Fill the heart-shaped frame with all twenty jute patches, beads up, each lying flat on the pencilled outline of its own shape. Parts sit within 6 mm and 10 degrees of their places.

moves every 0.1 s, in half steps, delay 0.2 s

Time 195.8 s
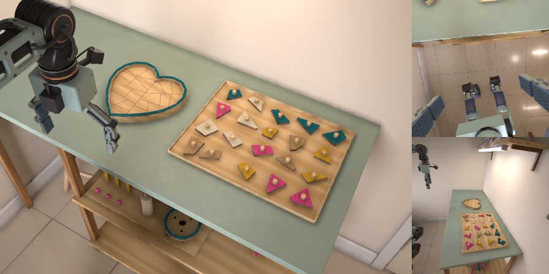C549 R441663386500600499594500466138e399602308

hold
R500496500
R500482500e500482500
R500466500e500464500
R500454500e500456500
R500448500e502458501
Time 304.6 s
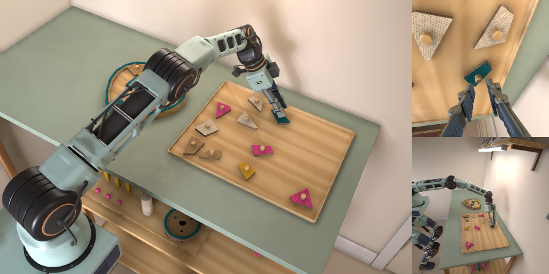C549 R568731481553584489521500598026e486645417

R500508500
hold
hold
R500500500500500500474
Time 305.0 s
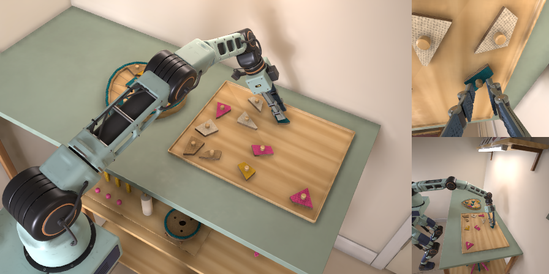C549 R568734481553584489521500598026e486647418

hold
hold
hold
hold
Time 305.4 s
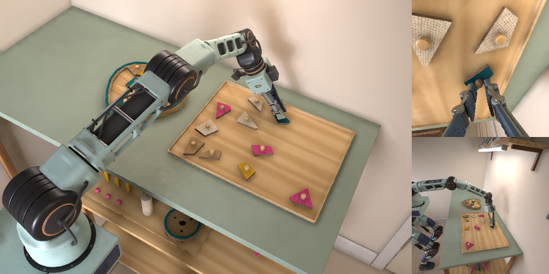C549 R568734481553584489521500598014e486647418

hold
hold
hold
R500488500
R498476499
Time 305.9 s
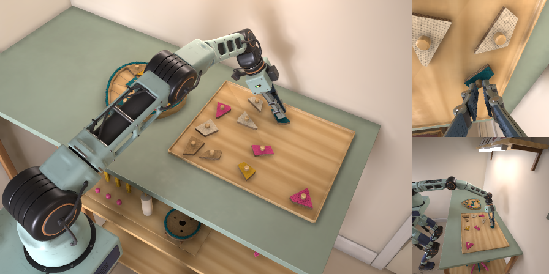C549 R568734481553584489521500598012e486647418

R489460495500506500500
R474450484500512500500
R449444468500526500500
R423448452500540500500
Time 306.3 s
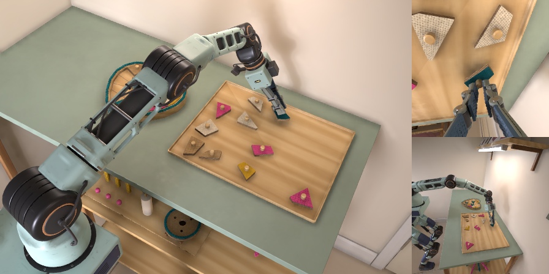C549 R567728480553584487524500597012e485643417

R397462441499554502500
R377478434498566503500
R374490436498574503500e468476507
R375498444498576503500e477492508
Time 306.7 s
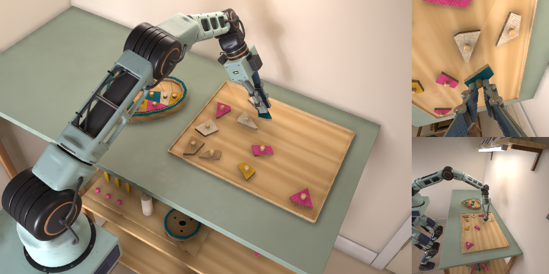C549 R548718469547584473553498585012e478628416

R381502456498576503500e483504513
R387502465496578502500e491512513
R394502476498578503500
R403502487499576502500
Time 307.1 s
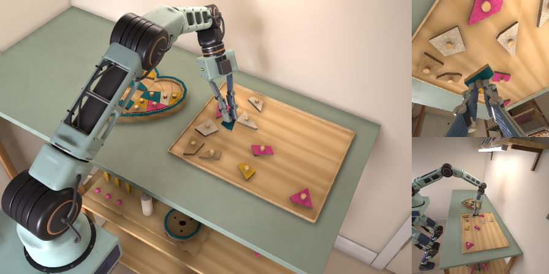C549 R522717458525584452590499544012e472623417

R411502500499576502500
R417502509500576503500
R424502520500576503500
R430500529500578503500
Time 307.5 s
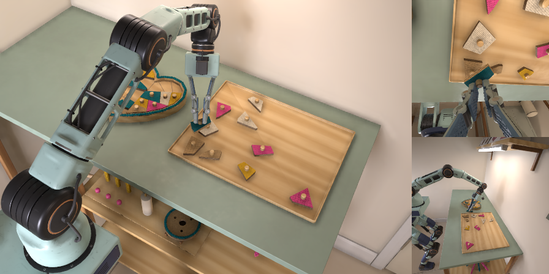C549 R502717456495584446599499490012e471626419

R441502541500576503500
R448502551500576503500
R454502563500578503500
R460500572502576501500
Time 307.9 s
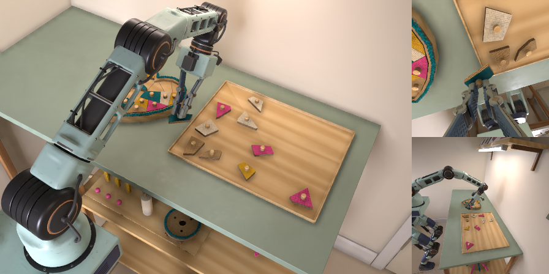C549 R487717463467584457578499438012e473628419

R466500584502576501500
R474500595502576501500
R481502605502576501500
R487502611502572501500
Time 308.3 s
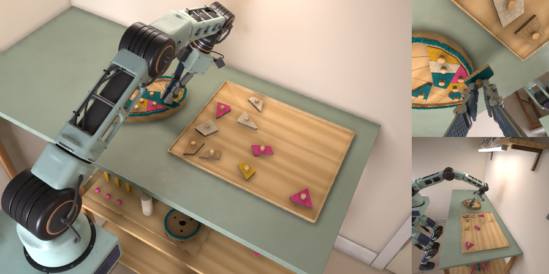C549 R479717479449584481533499406012e475630419

R494504604503562500500
R498508592503552500500
R501518567503538500500
R502524546501524498500
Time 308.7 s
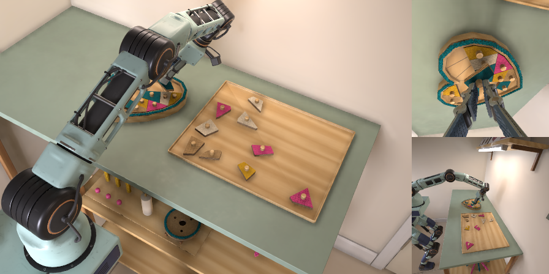C549 R476718501446584507485498401012e474634421

R501522523500512500500
R501518508
R503510502503502500500
hold
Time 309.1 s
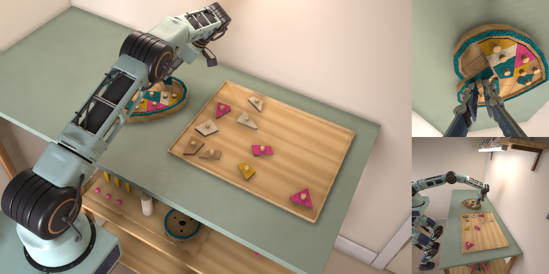C549 R476722510447584515470498405012e474638424

hold
hold
R497504500
R497510500
R497514500
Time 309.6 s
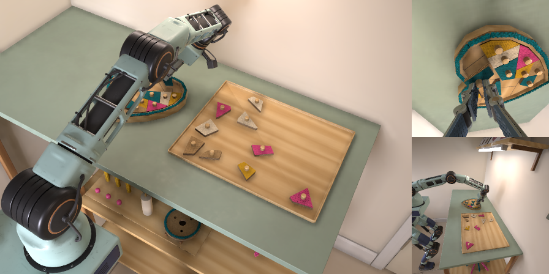C549 R477723510448584516469499405012e474638423

R500516500
R500518500
R500518500
R500514500
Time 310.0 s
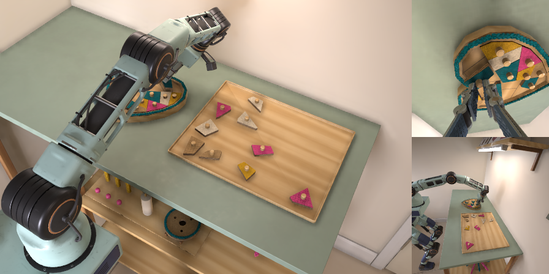C549 R476726510448584516469499405012e474639424

R500512500
R500510500
R500510500
hold
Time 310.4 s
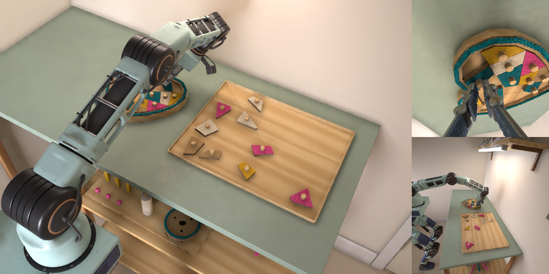C549 R476729510448584516469499405012e474641424

hold
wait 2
R500502500498500499510
R500502500498500499509
R500502500500500500500
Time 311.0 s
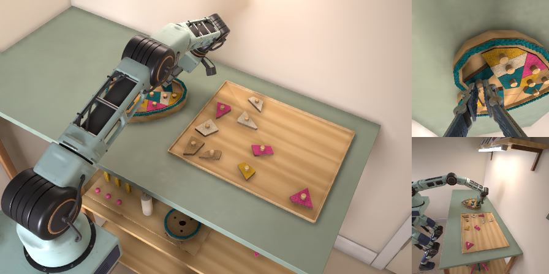C549 R476730510448584516469499405012e474641424

R500500500
R500494500
R499486502
R501474498
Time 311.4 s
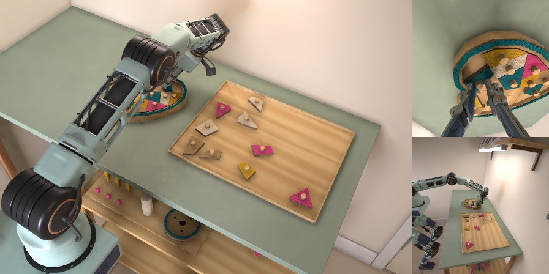C549 R476730510448584516469499405022e474641425

R505462494498498499500
R514458481498494496505
R526460464499488492500
R544470443498480486500
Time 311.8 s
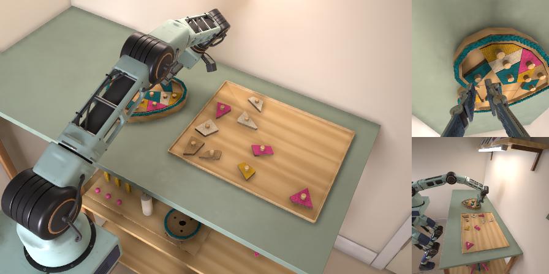C549 R477725509448584516470499405022e474638424

R561484426495472479500
R577496420495468477500
R593500419495464472500
R604500424498462472500
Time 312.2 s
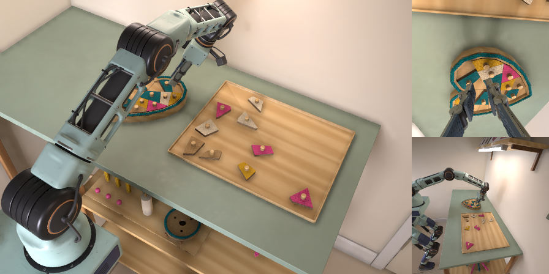C549 R486719498456589508483500401027e474630419

R610500436501462471500
R621502449501462471500
R624502461504462471500
R621508472504466474500
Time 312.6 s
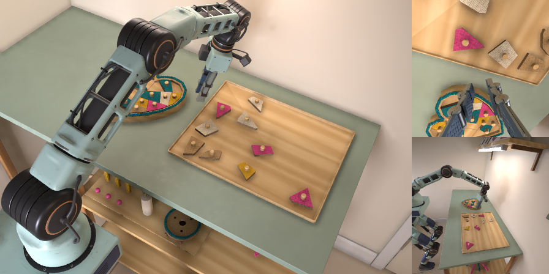C549 R508719482475597498511500401027e476624415

R609516482506472477500
R585528492506478482500
R556534498504486488500
R532534501503492492500
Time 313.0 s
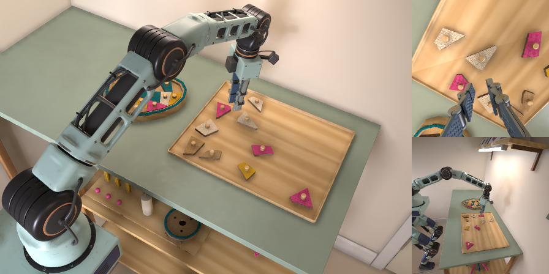C549 R533720475493600497536500407027e482628412

R513528502
R502516501
R499506502
hold
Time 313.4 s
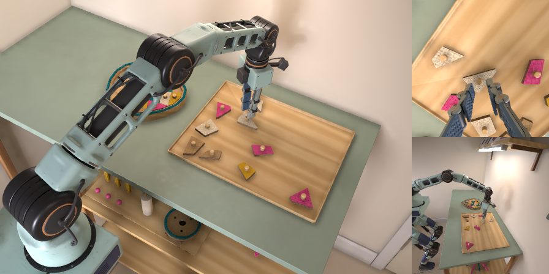C549 R542727475499600499543500409027e485632413

hold
hold
R500506500
R499512502
R499518502
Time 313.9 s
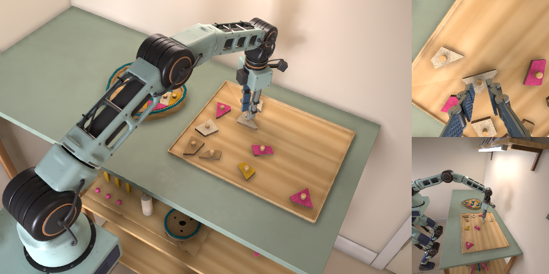C549 R541728475500600499542500409027e484632413

R500522500
R500522500
R500520500
R500514500
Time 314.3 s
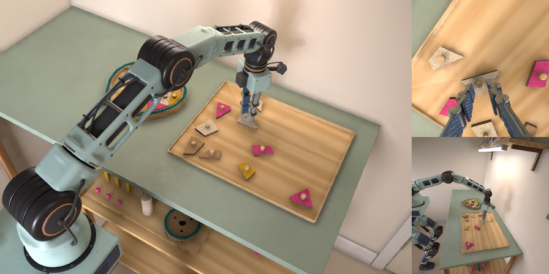C549 R541731475499600499542500409027e485634413

hold
R500502500
R500500500500500500473
hold
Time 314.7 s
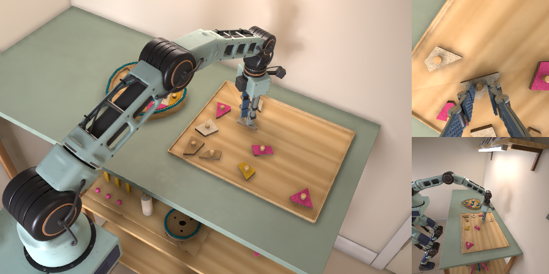C549 R541735475499600499542500409027e485635414

hold
hold
hold
hold
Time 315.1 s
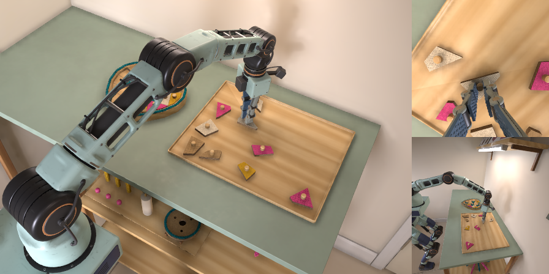C549 R541735475499600499542500409013e485635414

hold
hold
R500490500
R500478500500498500500
R494462501500494500500
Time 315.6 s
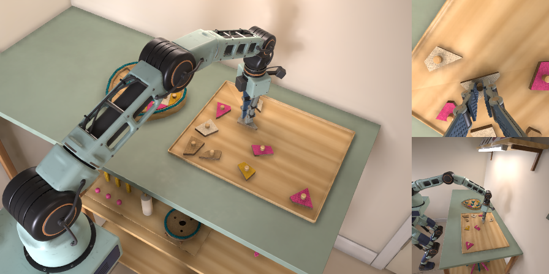C549 R541735475499600499542500409012e485635414

R489452505500490500500
R477448511500478500500
R467450515500464500500
R455460522498450499500
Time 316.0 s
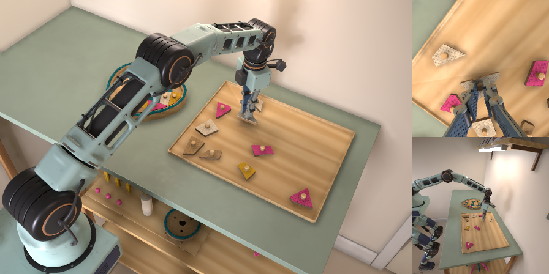C549 R540727475500600500546500411012e484631413

R447474526497440500500
R442488530499434502500
R439496530500430500500
R437500529500430500500
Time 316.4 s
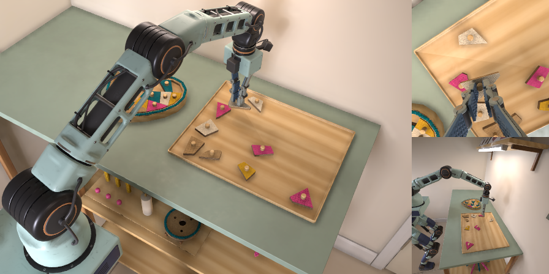C549 R531718480500600499574499433012e479625413

R437500529500430500500
R439500530500430500500
R439500530500432500500
R438500532499430502500
